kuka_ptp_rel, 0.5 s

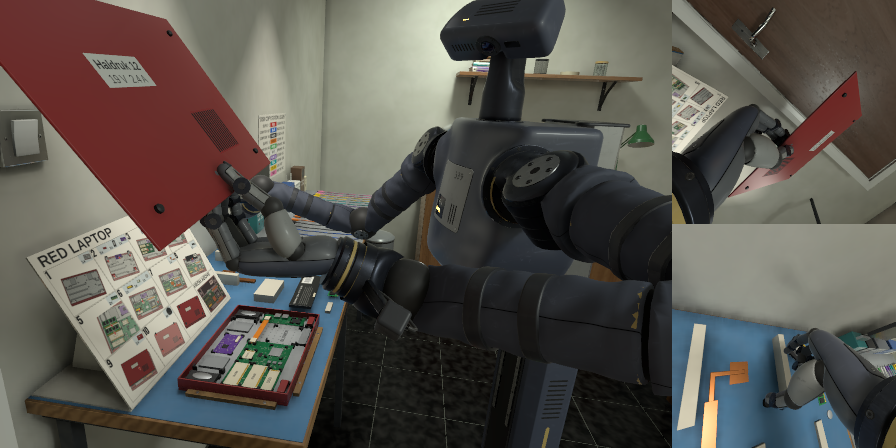R joints 26 36 -2 85 10 -84 43, 580 -506 76, -1 0 -100, 67 -74 -1, 48, tips 15 4 124, 15 90 125, 6 44 74, -10 40 66, -21 39 59. L joints 47 90 -67 139 -55 -55 -60, 482 321 444, 49 -14 86, -86 3 50, 0, tips 16 -41 124, 22 -53 125, 5 -51 125, -11 -48 117, -28 -53 108. Torso joints 708. Base. Camera 416 723 522, -11 -95 -29, -99 10 4

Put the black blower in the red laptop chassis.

R: PTP_REL {A1 11.66, A2 1.53, A3 0.10, A4 -26.47, A5 -1.84, A6 12.91, A7 -3.41}
L: PTP_REL {A1 0.00, A2 0.06, A3 0.00, A4 0.04, A5 -0.02, A6 -0.02, A7 0.03}
